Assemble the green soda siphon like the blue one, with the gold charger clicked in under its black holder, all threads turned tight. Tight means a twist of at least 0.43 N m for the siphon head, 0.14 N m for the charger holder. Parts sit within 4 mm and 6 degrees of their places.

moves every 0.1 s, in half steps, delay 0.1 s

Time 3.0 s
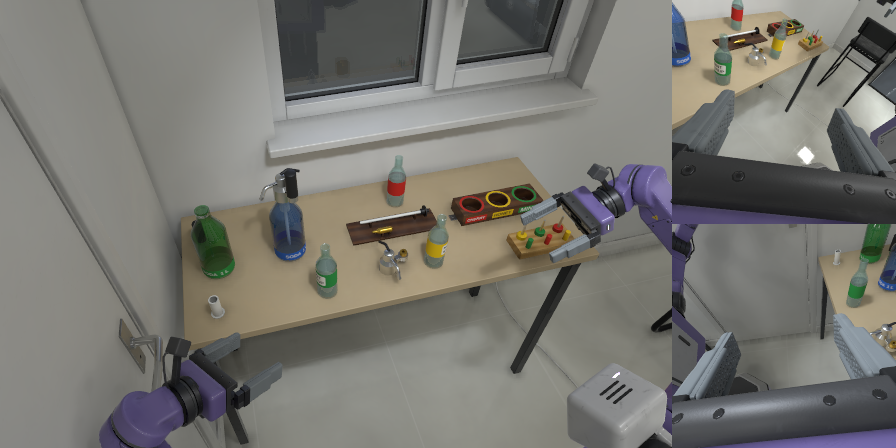C545 R601671407412541476473499596094e694696367 L468678349563536569577485438094e468707252

hold
R500498500 L500498500
R500492500e500492500 L500492500e500492500
R500484500e500484500 L500484500e500484500
R500472500e500472500 L500472500e500472500
R501464498e500464500 L500464500e500464500
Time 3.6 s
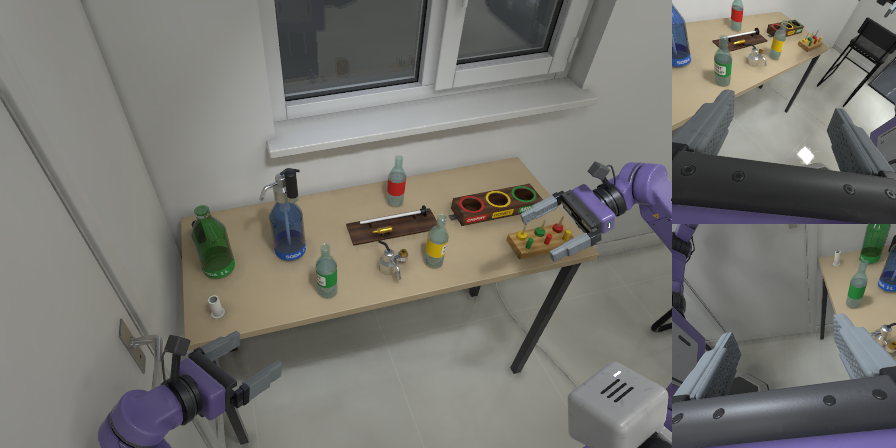C545 R601669407412541475473499596094e694693367 L468675349563536569577485438094e468705252

R501454498e500454500 L500454500e500454500
R500446500e500448500 L500446500e500446500
R500436500e497440500 L501436498e500440503
R500434500e496438499 L501434498e500438503
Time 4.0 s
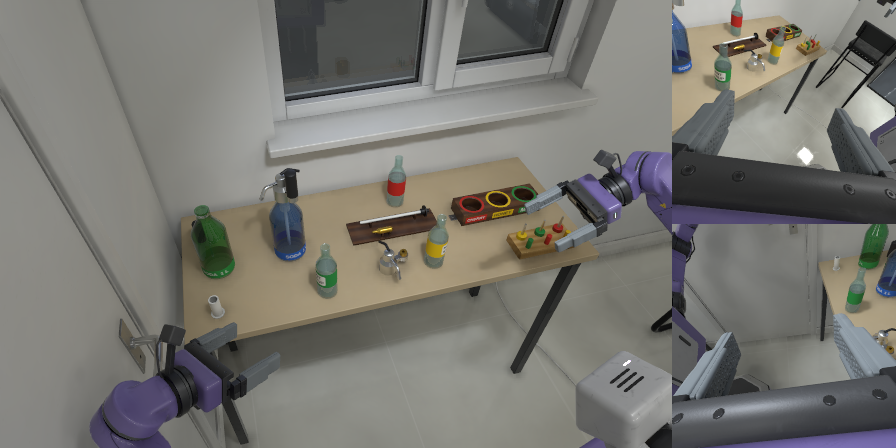C545 R601661407412541475473499596094e694685367 L468667349563536569577485438094e468697253

R500438500e497440500 L500438500e500442503
R500440500e498442499 L500440500e502442501
R500444500e500444500 L500444500e500444500
R500444500e500444500 L500444500e500444500
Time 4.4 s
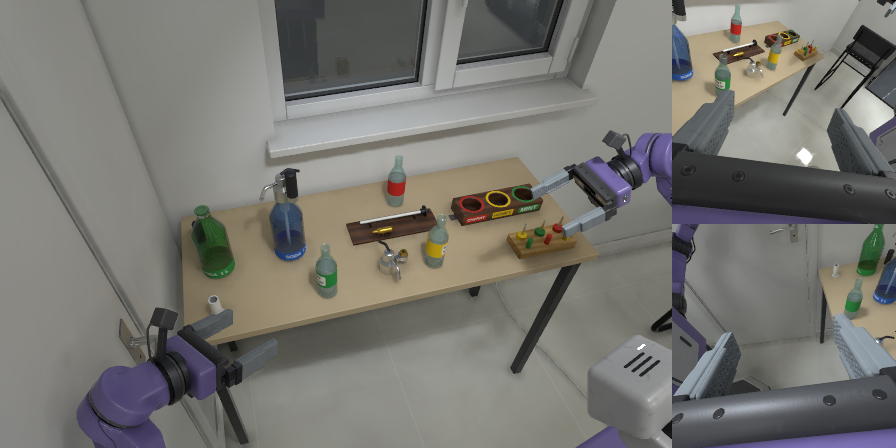C545 R601651407412541475473499596094e693676367 L468657349563536569577485438094e468687253

R500442500e500444500 L500442500e500444500
R500444500e500444500 L500444500e500444500
R500444500e500444500 L500444500e500444500
R500446500e500446500 L500446500e500446500
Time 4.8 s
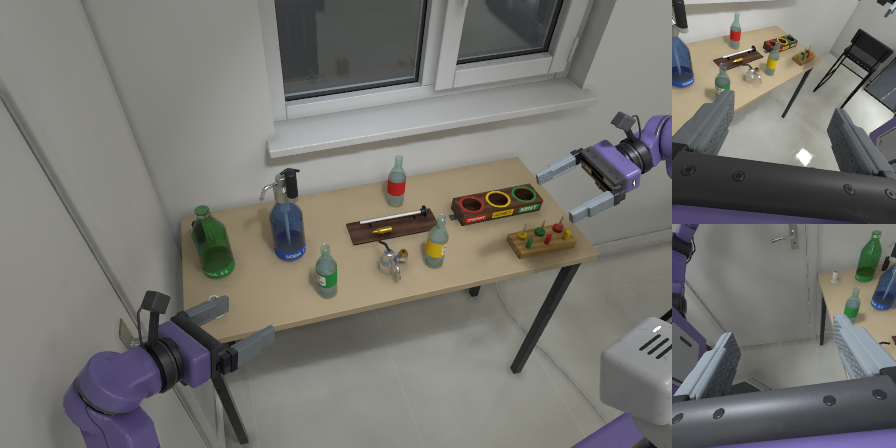C545 R601640407412541475473499596094e693666367 L468647349563536569577485438094e468678253

R500448500e500446500 L500446500e500448500
R500448500e500448500 L500448500e500448500
R500448500e500448500 L500448500e501448498
R500448500e500448500 L500448500e501448498
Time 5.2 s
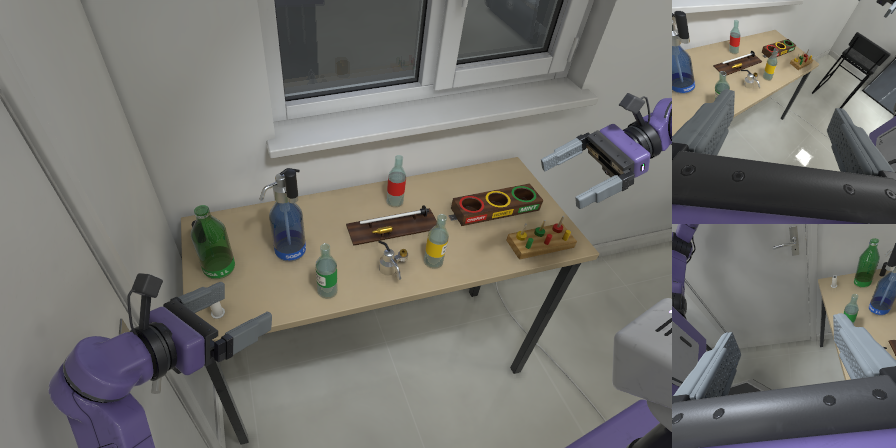C545 R601633407412541475473499596094e693658367 L468639349563536569577485438094e468670253

R500448500e500448500 L501448498e500448500
R500448500e500448500 L501448498e500448500
R500448500e500448500 L500448500e500450500
R500448500e502448501 L500448500e500448500
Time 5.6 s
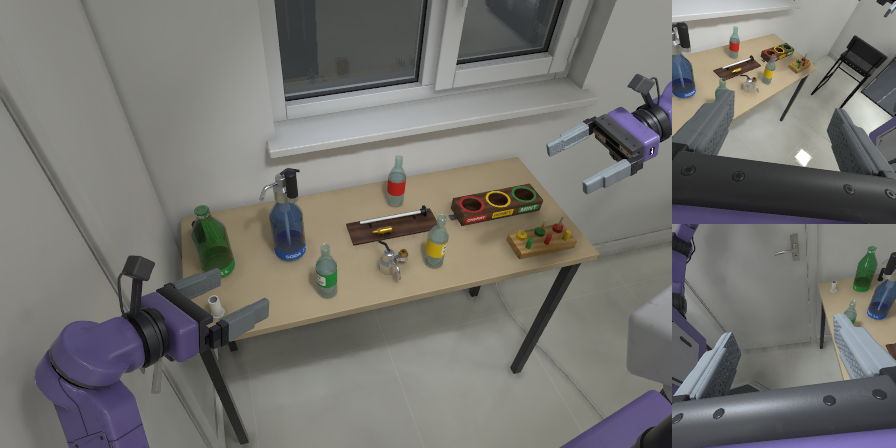C545 R601624407412541475473499596094e693649367 L468631349563536569577485438094e468661253

R500446500e502446501 L500446500e500446500
R501444498e500444500 L500444500e500444500
R501446498e501446498 L500446500e500446500
R501446498e500446500 L500446500e500446500
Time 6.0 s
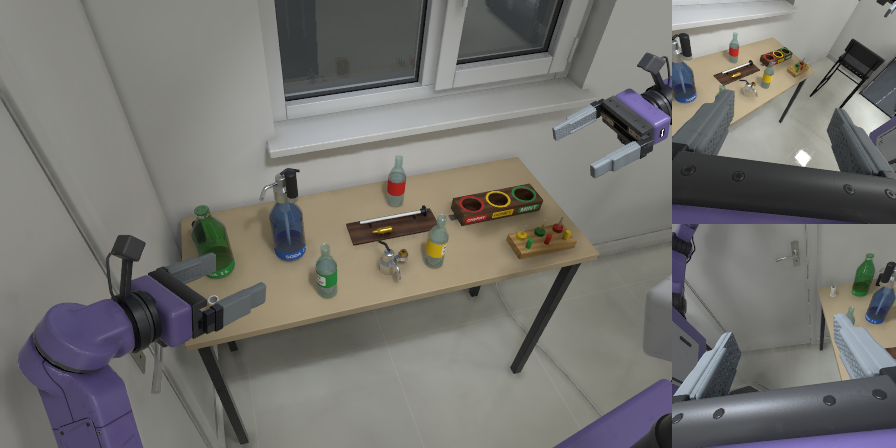C545 R601616407412541475473499596094e693640367 L468622349563536569577485438094e468652253

R500446500e500446500 L500446500e500446500
R500446500e500446500 L500446500e500446500
R500448500e500448500 L500448500e500448500
R500450500e500450500 L500450500e500450500
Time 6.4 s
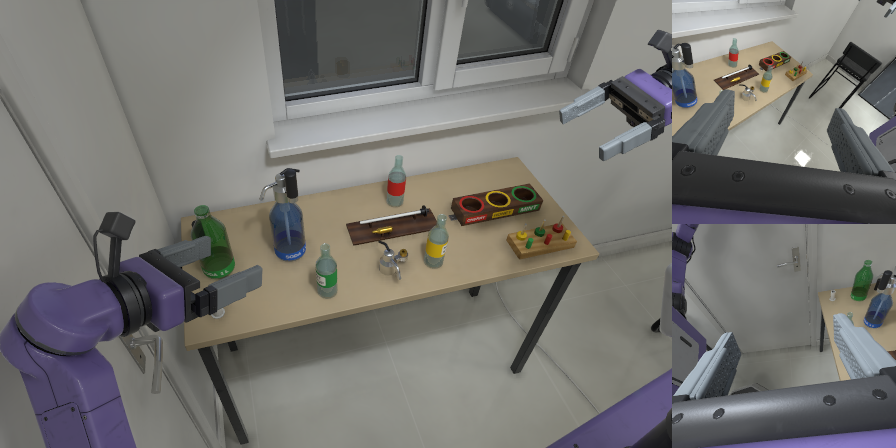C545 R601607407412541475473499596094e693632367 L468613349563536569577485438094e468644253

R500450500e500450500 L501450498e500450500
R500450500e500450500 L501450498e500450500
R500448500e500450500 L500448500e500450500
R500448500e500450500 L500450500e500450500
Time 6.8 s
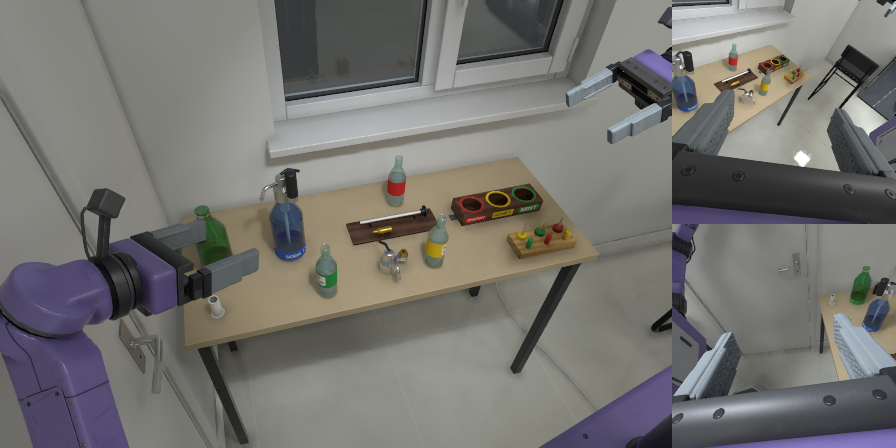C545 R601599407412541475473499596094e693624367 L468605349563536569577485438094e468635253

R500450500e502450501 L500450500e500450500
R500456500e504452501 L500456500e498452496
R500464500e507458501 L500462500e499458494
R500472500e506468499 L500472500e498468496
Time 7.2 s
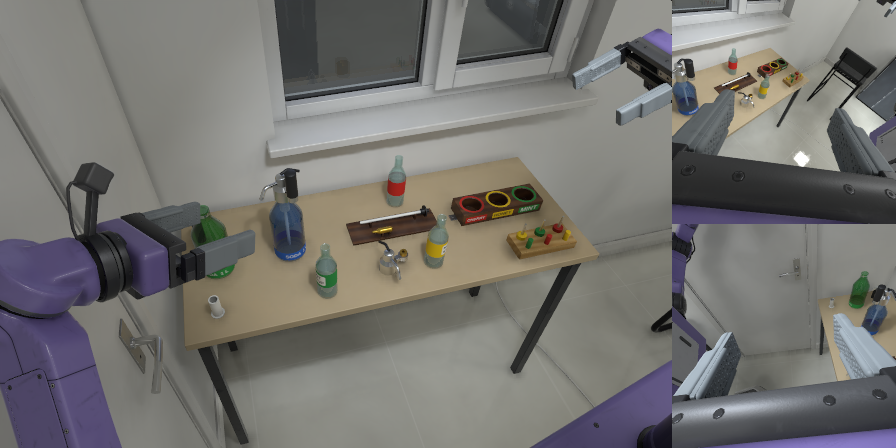C545 R601591407412541476473499596094e694616367 L468597349563536569577485438094e468628253

L500482500e500480497
hold
R500496500
hold
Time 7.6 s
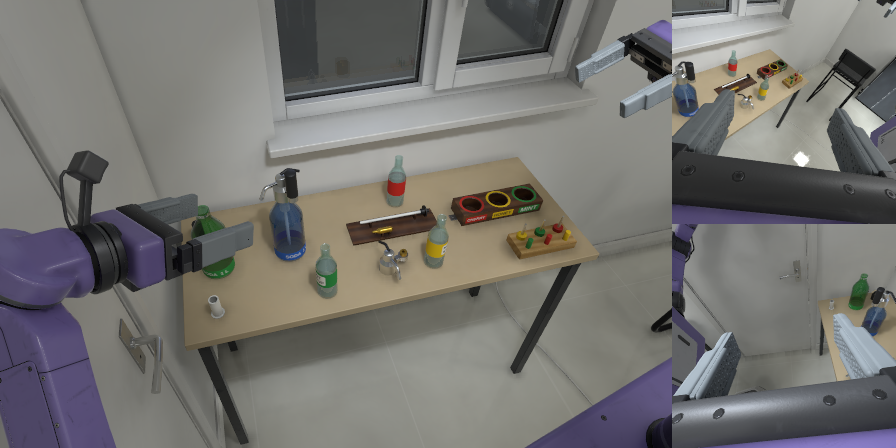C545 R601589408412541476473499596094e694613367 L468595349563536569577485438094e468625252

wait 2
L517510498497498500500
L535524497493496502500
L561548497483492505500
L582568496475488509500
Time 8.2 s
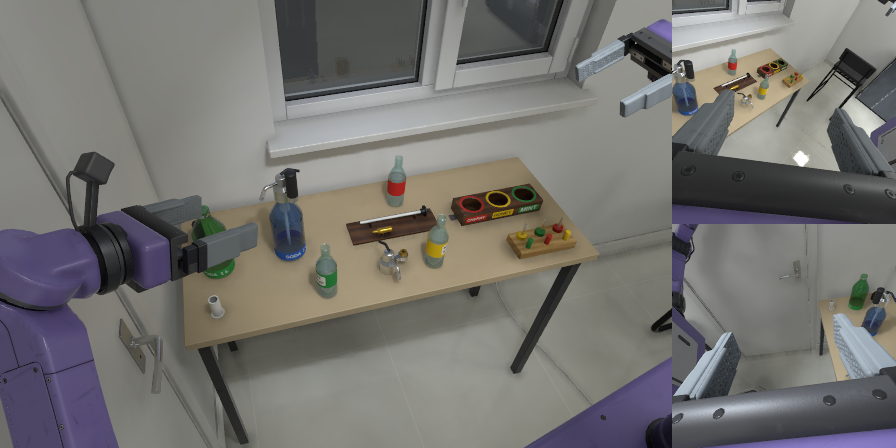C545 R601589407412541475473499596094e694613367 L471598349562537569578484439094e468628250

L600592499466482511500
L610612502458476515500
L611626508451470517500
L607634513447466519500
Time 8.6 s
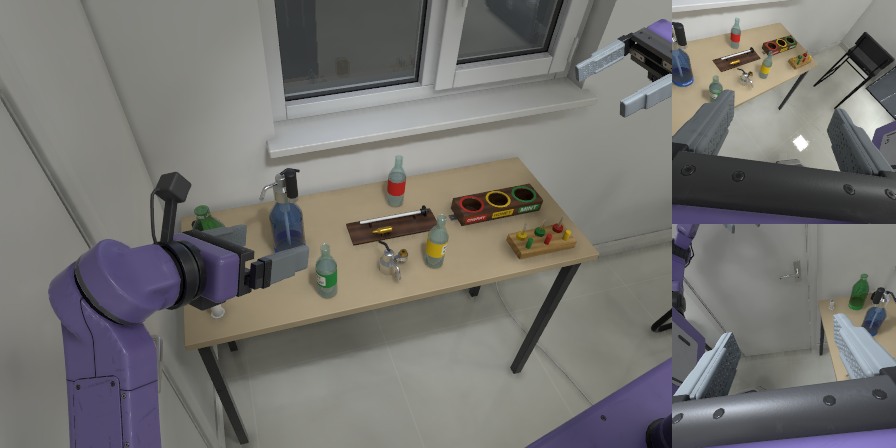C545 R601589407412541475473499596094e694613367 L487613349551554566585479451094e468633245

L600638515446460521500e498482519
L596642517446458524500
L589644519449456526500
L585644521452456526500
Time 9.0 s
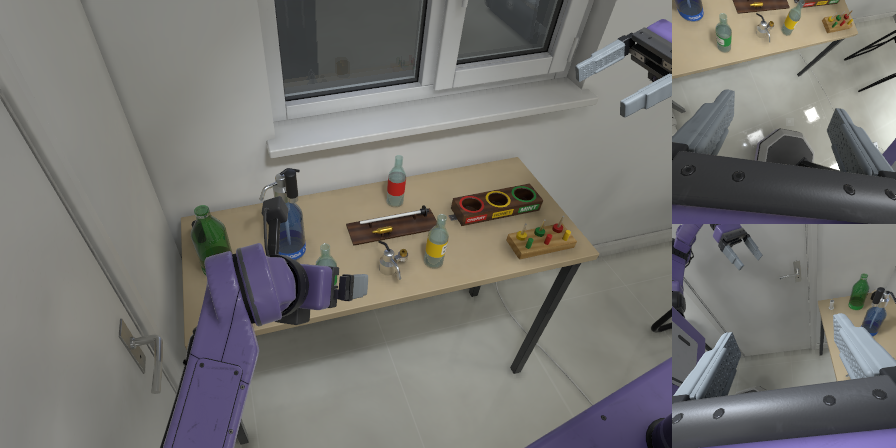C545 R601589407412541476473499596094e694613367 L504635351530578555595480478094e468628249

L579646526457456525500
L572644528462458523500
L555636533468464521500
L538620532476472517500
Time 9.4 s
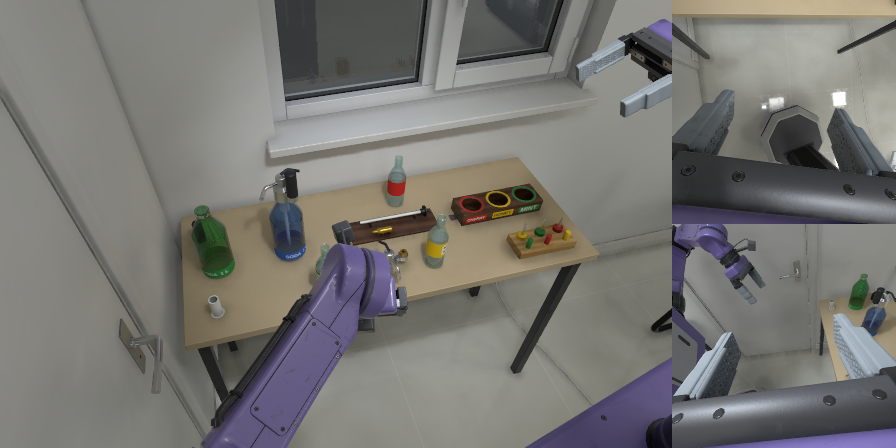C545 R601589407412541476473499596094e694613367 L516659356506592538600492505094e471614265

L519592530486480512500
L506564525492488507500
L499536514
hold
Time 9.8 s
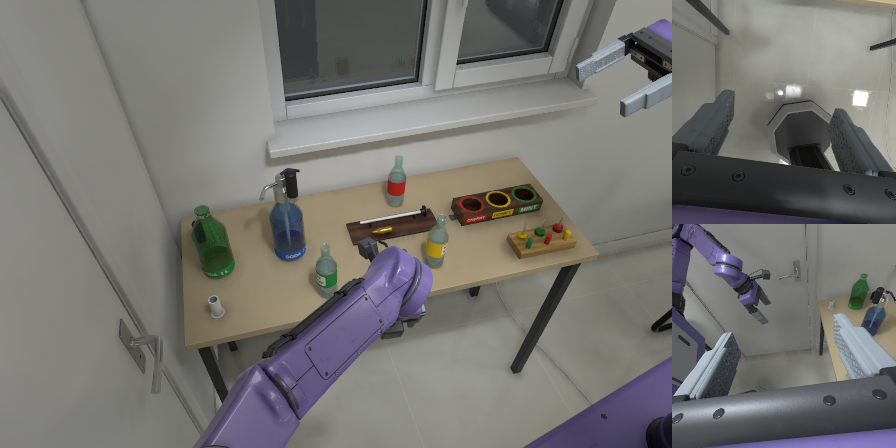C545 R601589408412541476473499596094e694613367 L520674360495595530599500517094e473610277

L499504502
hold
hold
hold
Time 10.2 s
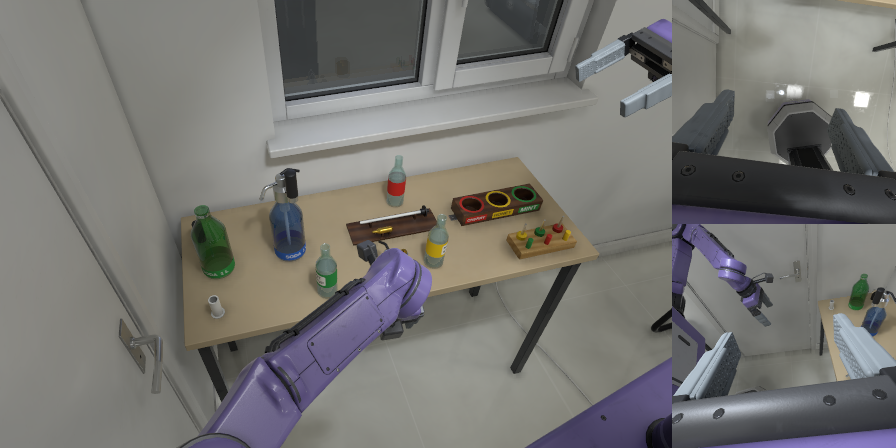C545 R601589407412541476473499596094e694613367 L520675361495595530599500517094e473610278

B502500498
B510500491
B520500480
R499502507 B532499468
L499504512 B542498457
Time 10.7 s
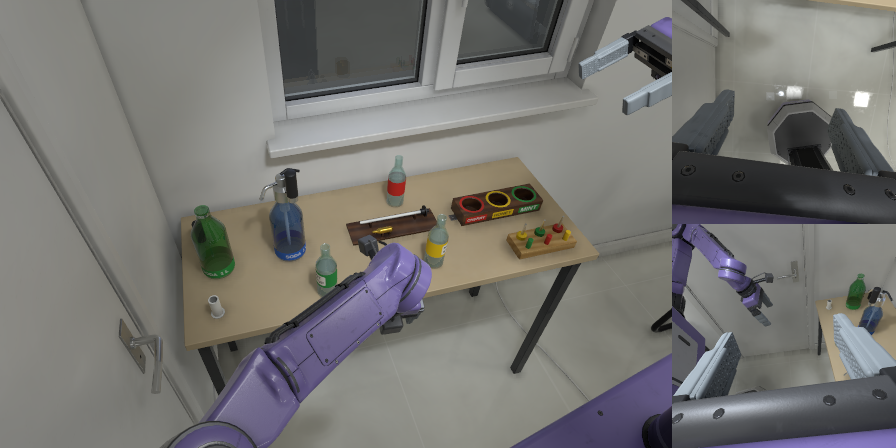C545 R603588410411541479476499597094e695613369 L520675367496595531599500514094e470610290

B551498449
B558497443
R503502502 B564496437
L502500501 B569496432
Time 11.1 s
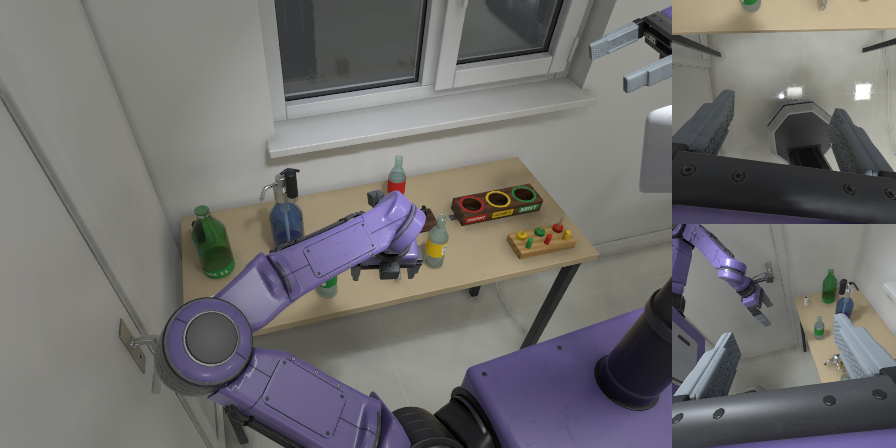C545 R615589430409541492491499600094e699613374 L526675399501595530600500498094e465610332

R504500501 L503500502 B571496432
B571495431
B570495430
B567496435
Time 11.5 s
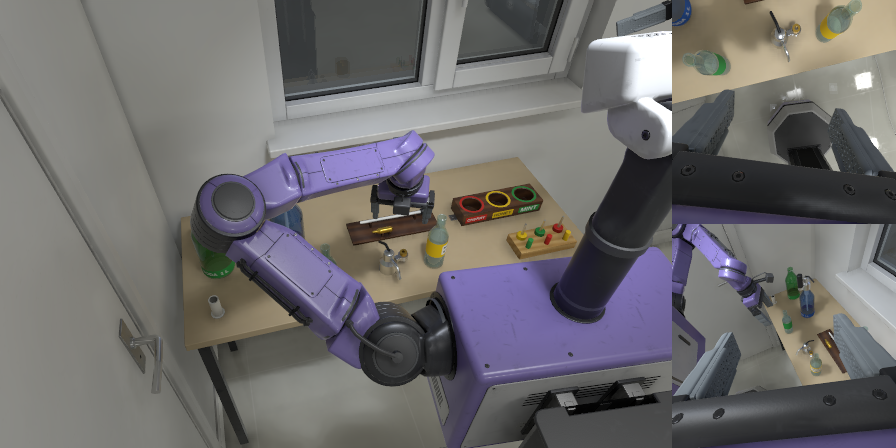C545 R634589451410541511511499599094e705613379 L541676439507595529598500478094e467610385

B562496441
B555497445
B548497453
B538498464
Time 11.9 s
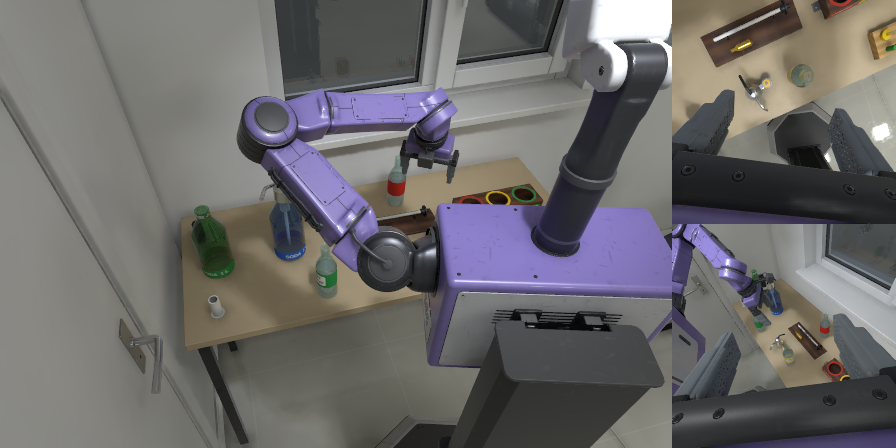C545 R655589467413541527529499596094e711613382 L561676472512595528592500461094e477610427

R497498495 B528499474
B517499485
L493496492 B507499494
R493496492 B501499502
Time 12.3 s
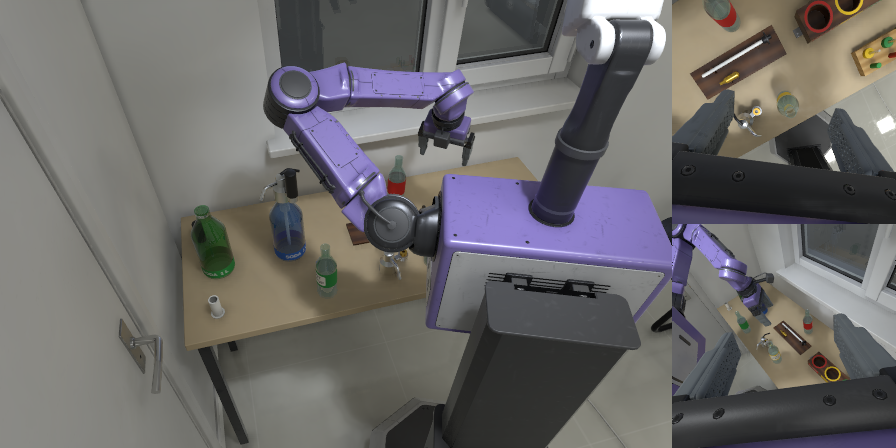C545 R662589471414541531534499594094e713613384 L568676481513595527590500456094e482610440

L495498493 B500499511
B502499518
B503499526
B505499533
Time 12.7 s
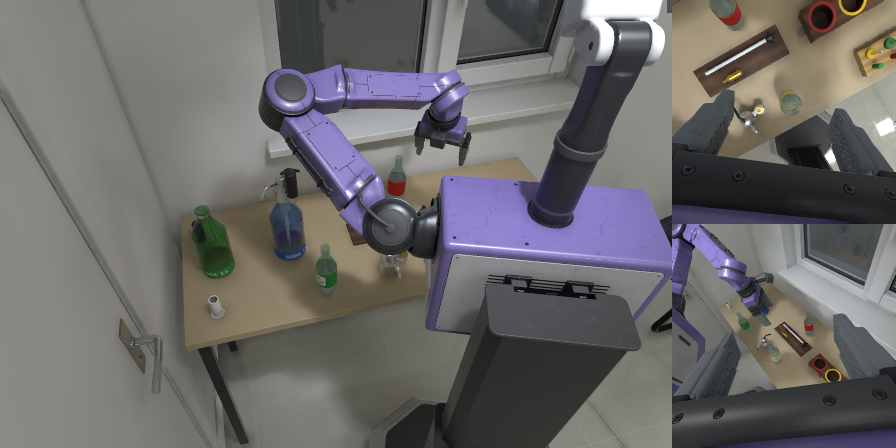C545 R656589474413541528530499595094e712613390 L563675480512595528592500460094e478610436

R498502506 L498502503 B506499541
B506499548
B507500556
L497498498 B508500561
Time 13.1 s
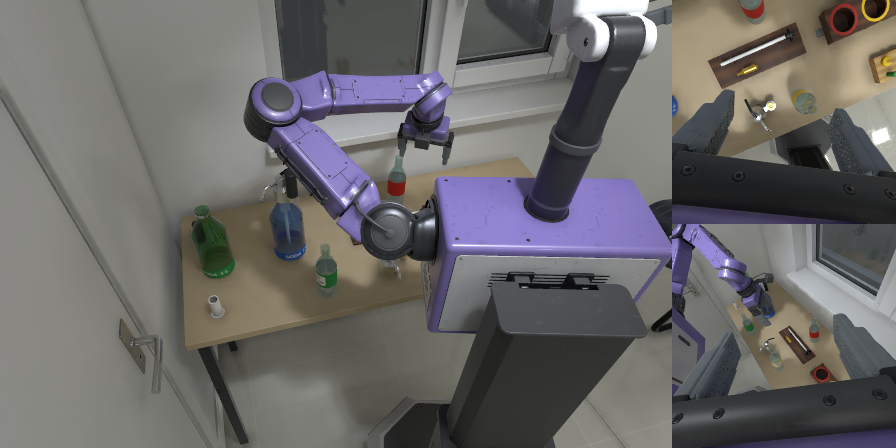C545 R645589484411541518519499598094e708613409 L551675479509595529596500471094e471610424

R497500500 B509500566
L499500502 B509500571
B510500576
L498500499500498500500 B510500581
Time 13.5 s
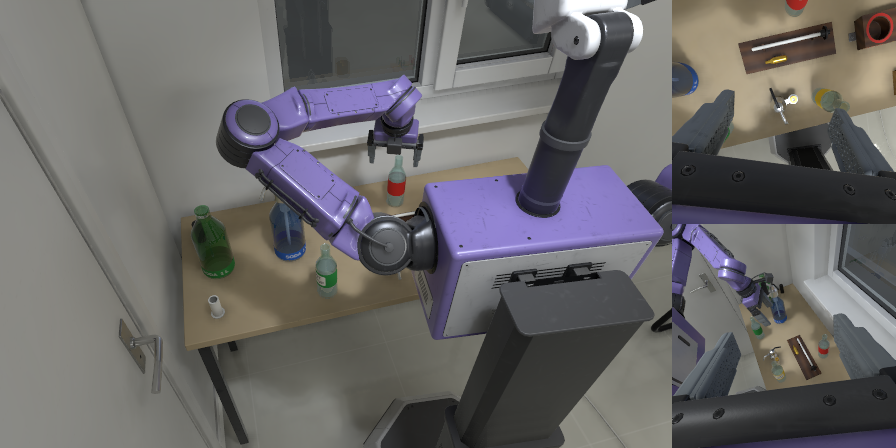C545 R622589497409541501501499600094e699613435 L531675475503595530599500489094e462610404

R497498498 B511500585
B511500588
L498500499 B512500591
B512500593
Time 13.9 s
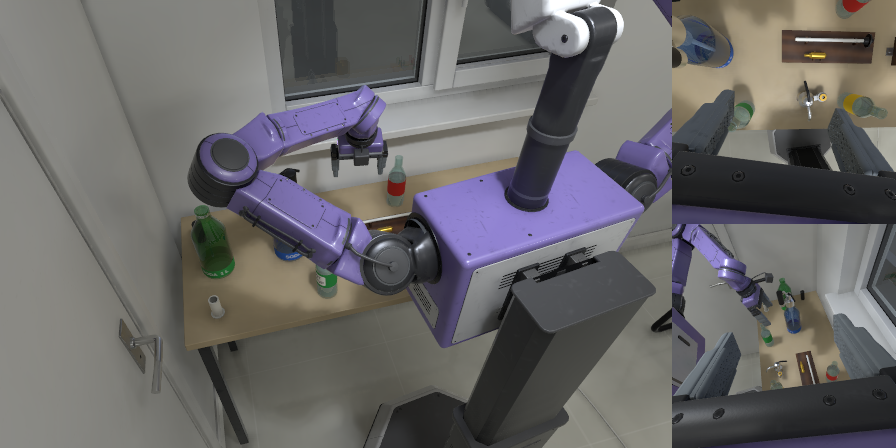C545 R592589506411541480478499597094e680613465 L508675463496595530599500513094e458610379

B513500594
B512500594
B512500595
B512500594
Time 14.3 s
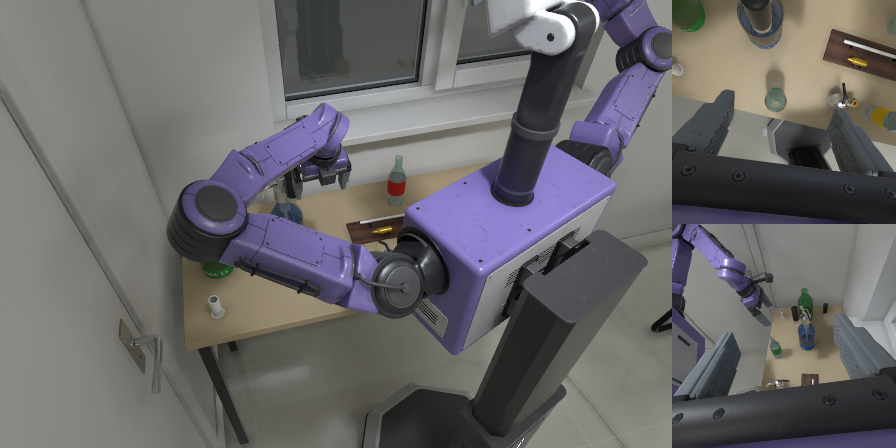C545 R557589508419541458454499589094e653613490 L487675446489595528593500538094e460610351

R500498497 B513500592
B512500589
B512500587
B511500584
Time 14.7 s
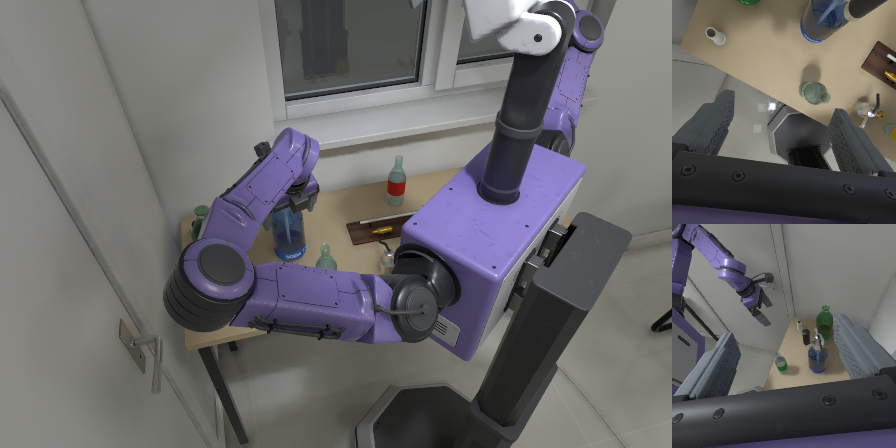C545 R520589500434541438431499573094e622613508 L470675421482595524579500561094e468610326

B511500580
B510500575
B509500569
R503500500 B508500563
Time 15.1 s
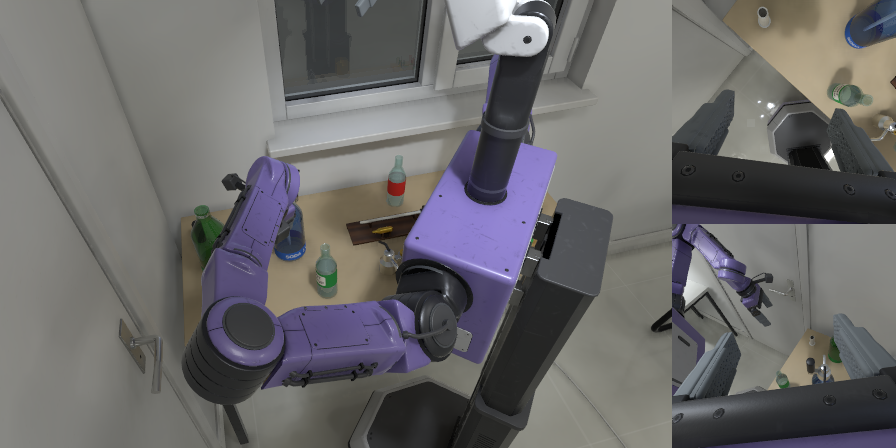C545 R498589490446541427419499559094e592613516 L463675403478595520566500575094e479610307

R504500501 B508500556
B507500549
L502500501 B506500543
L500500503 B505500535
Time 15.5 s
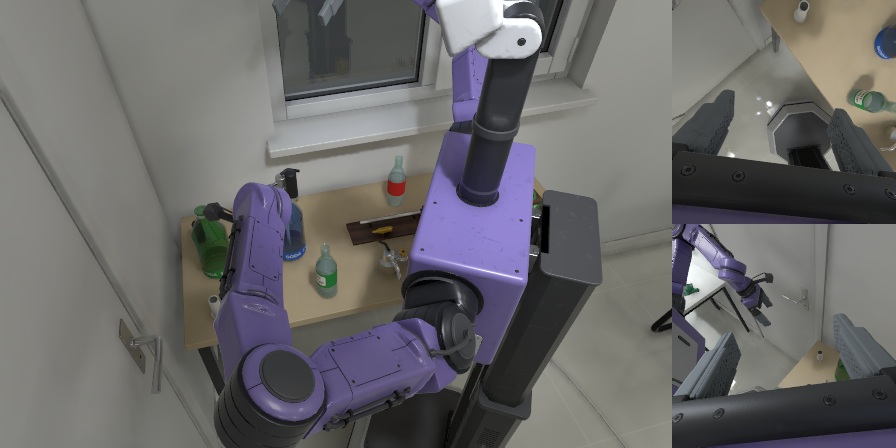C545 R480589477459541419411499545094e572613518 L459675385474595516553500585094e490610295

B504499527
B503499519
R503500502 B502499511
L502498501500502500500
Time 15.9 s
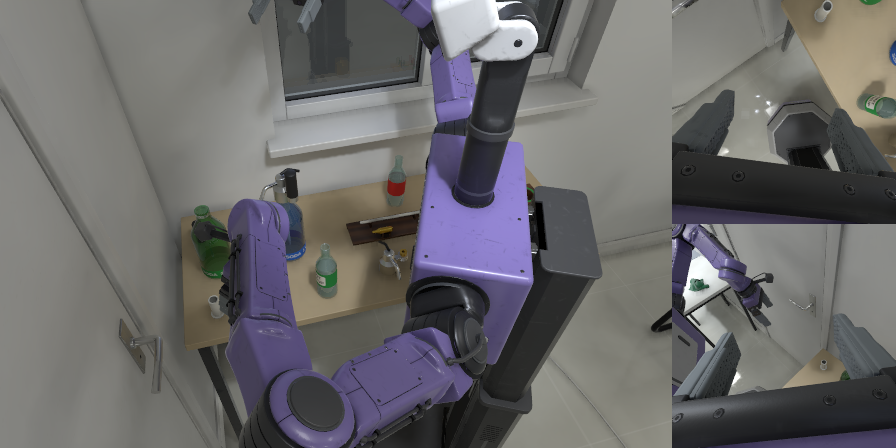C545 R473589471464541416408499539094e563613518 L458675379474595515548500588094e494610291

R502500504
hold
hold
L500500500
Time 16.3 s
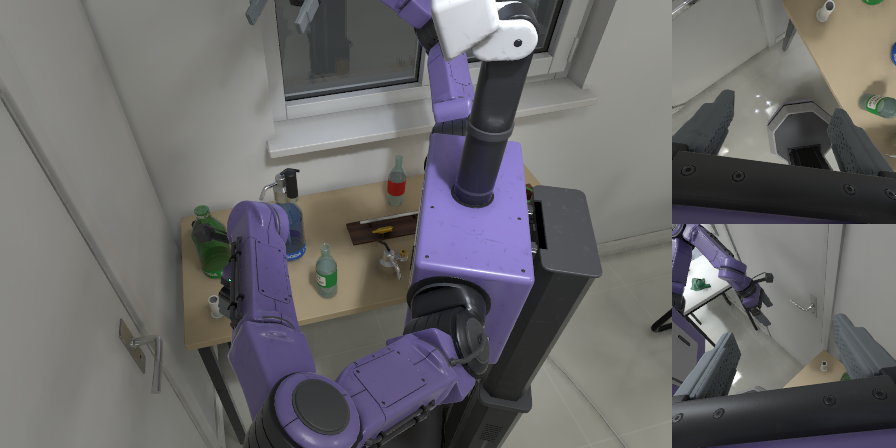C545 R473589472464541416408499539094e563613519 L458675379474595515549500587094e494610290

hold
hold
R493514489500498503500 L488512509 B500500500
R488530476501498508462 L477528520500500500462
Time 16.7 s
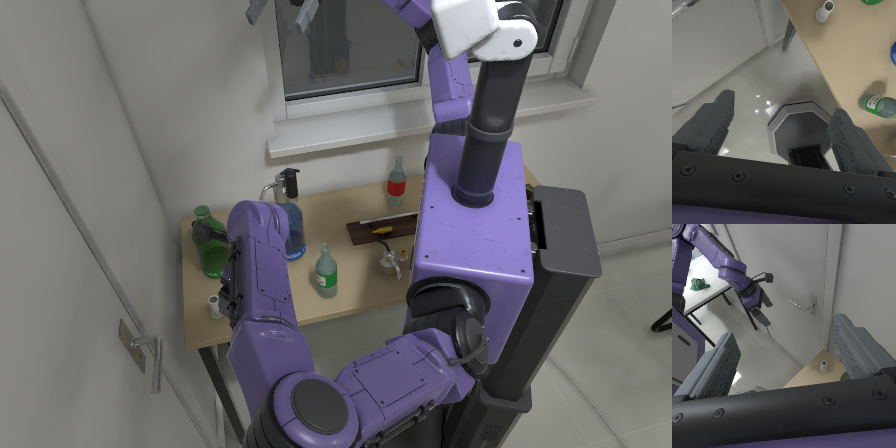C545 R473589472464541416408499539094e563613519 L458675379474595515549500587094e494610291

R479558453503496515500 L457554535
R472578432504492524500 L443576550502502501500
R466596410506490535500 L431598565502506504500
R467608393507486546500 L426614579503508505500
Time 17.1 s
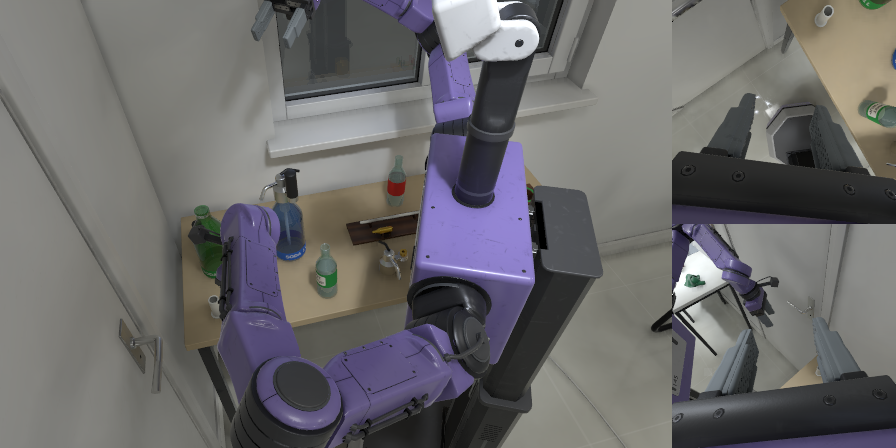C545 R469600462462539416407487536056e563617521 L450686386474595515549500587056e486612300

R470612383511486554500 L425624586505512507500
R475614376512484560500 L425628589507514508500
R478612376512486563500 L430630590507514508500
R480612373513486564500 L433630589507514511500
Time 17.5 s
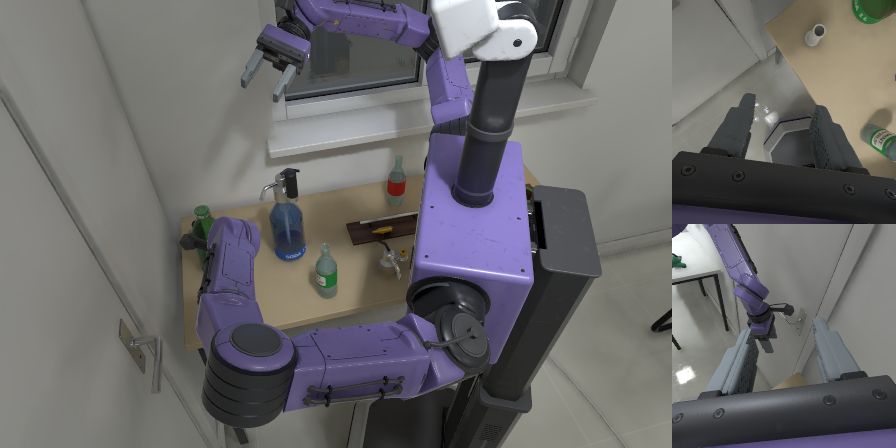C545 R465616445459533415412461527056e561622522 L439704398472594518554500584056e474621316

R481610371515488562500e447516499 L435630589507514511500
R484610371514490560500 L438630589505512509500
R487608371512492553500 L447622583505510507500
R490606370511494547500 L458608574503508505500
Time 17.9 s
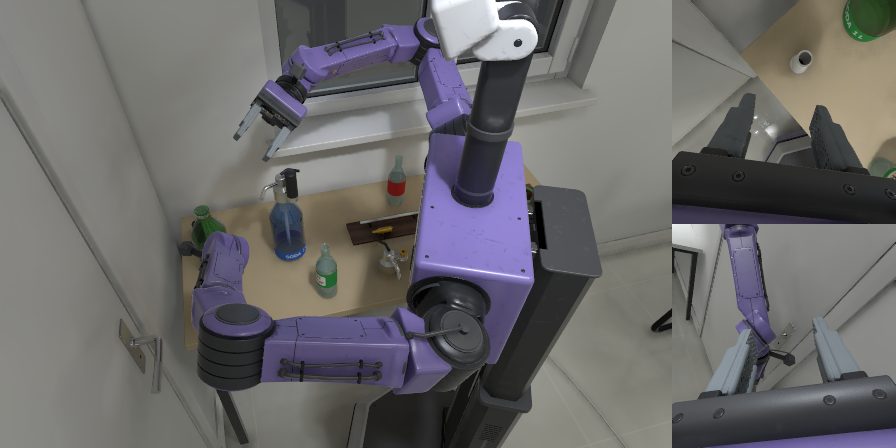C545 R461634424455525414429432518056e551624522 L429725413470593523560500580056e468636332

R494596378508496535500 L473582557
R499582390504496524500 L485558539
R504562414503498512500 L493532522
R505542438
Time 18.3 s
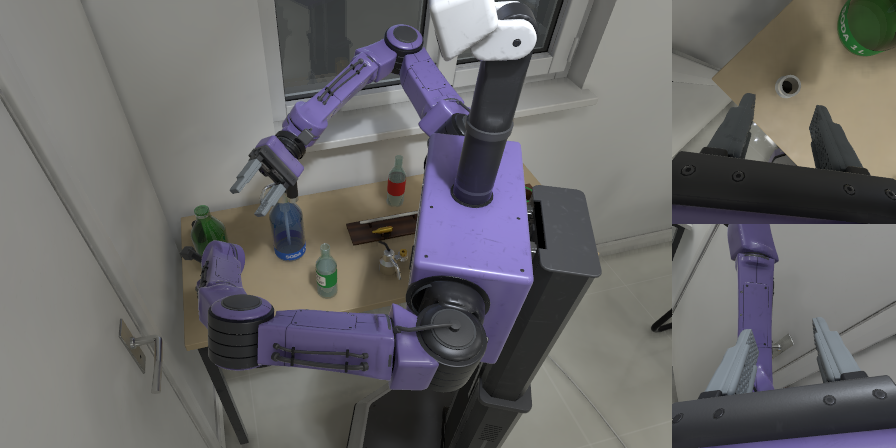C545 R460649405453520414443419512056e536627517 L425738422469592525562500578056e468646341

R504524465
L499498502502500501500
L500498500
R501500498
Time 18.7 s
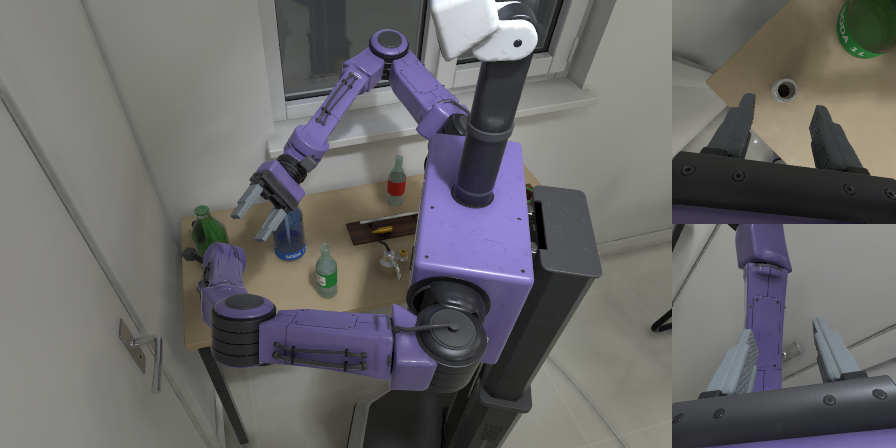C545 R460654399453520414444418512056e532627515 L424739423469592525562500578056e468647341

hold
hold
L496512505
L491526511
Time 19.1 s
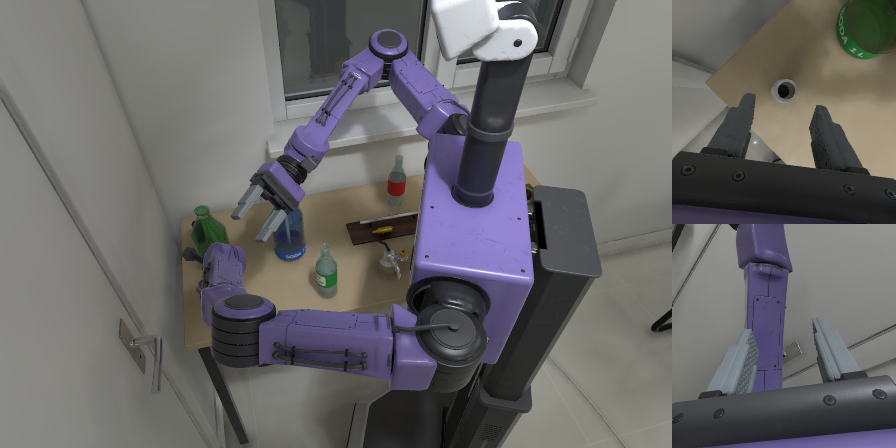C545 R461653399453520414444418512056e532627515 L424740423468591526562500578056e468647341

L484546518
L480560520
L480560520
L482554516
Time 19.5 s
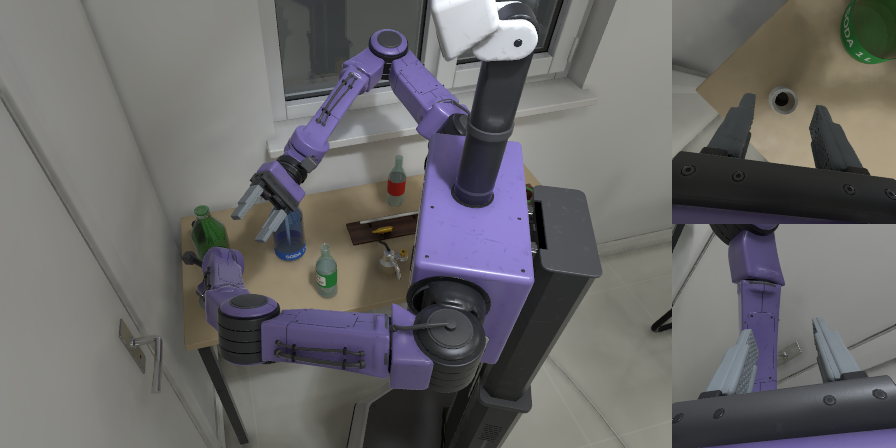C545 R461654399453520414444418512056e532627515 L421748426469592525562500578056e469654347

L486542512
L490532510
R500500500
hold
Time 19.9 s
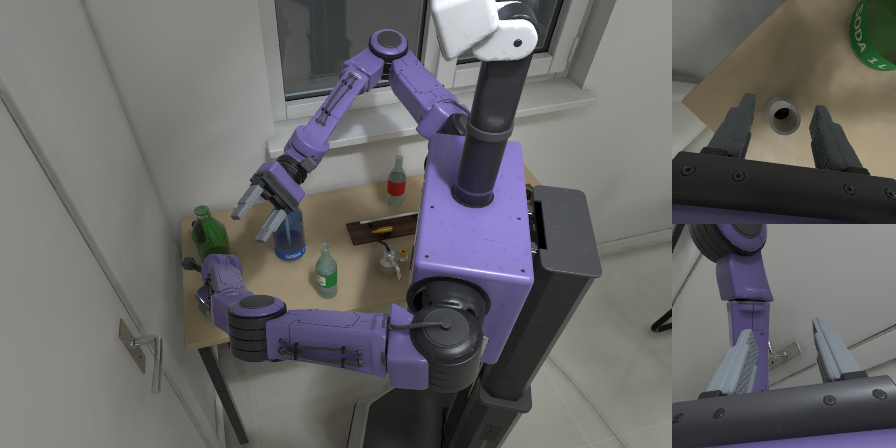C545 R461654399453520414444418512056e532627515 L419754428469592525562500578056e471660351

hold
L498500499499500502465
hold
hold
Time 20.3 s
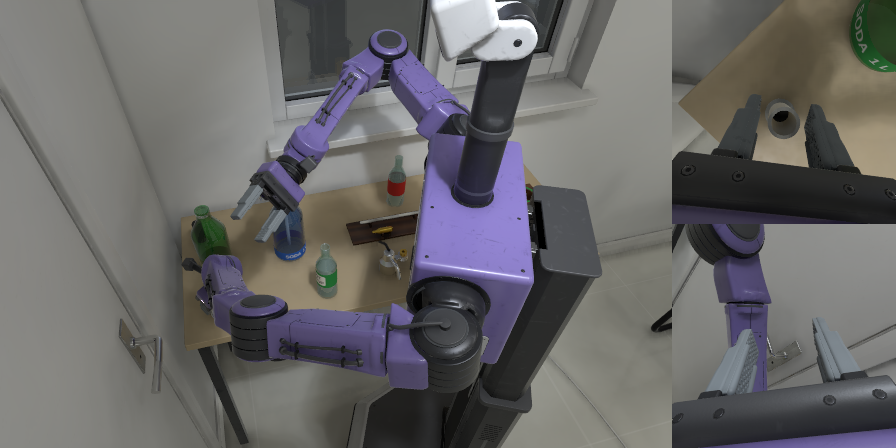C545 R460654399453520414444418512056e532627515 L419754428468591525563500578026e471660351

hold
hold
L500500500500500500494
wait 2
L500480500
L502454501503498500500
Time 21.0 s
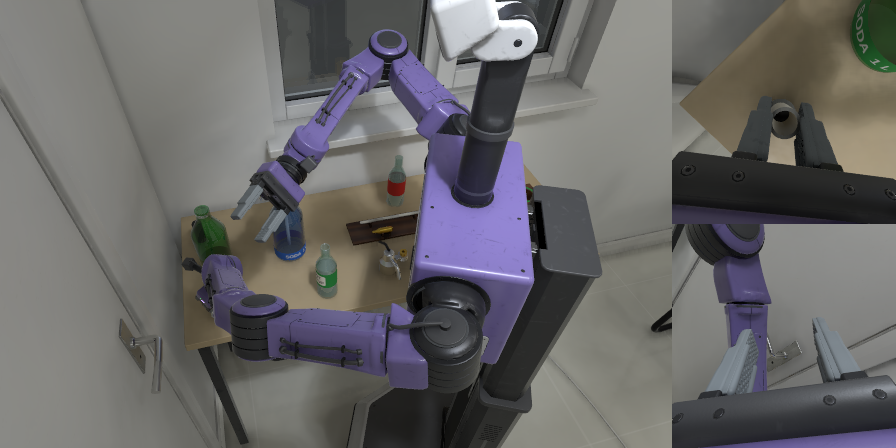C545 R460654399453520414444418512056e532627515 L419754428468591525563500578026e471660351

L503414500511490496500
L510382497523480490500
L514352495538466481500
L521334493551456471500
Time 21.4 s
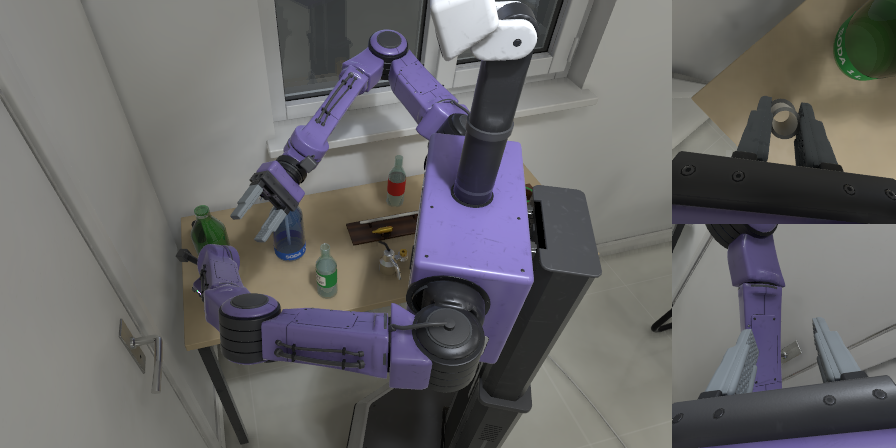C545 R460654399453520414444418512056e532627515 L420734428470589533552486584026e468650342

L528324484561446461500
L537324473567440453500
L546332455570438443500
L557344438571440436500
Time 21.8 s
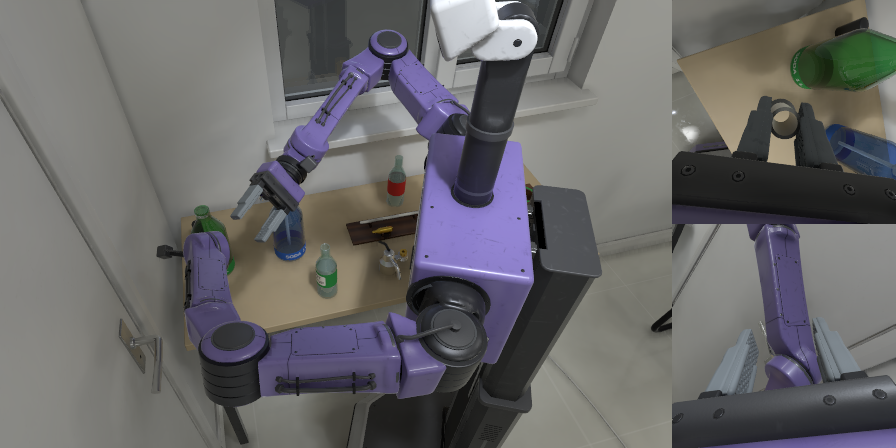C545 R460654399453520414444418512056e532627515 L425710424476581553520451585026e469642320

L564360418571444429500
L568372406568446423500
L573380394565452417500
L575382388562456414500
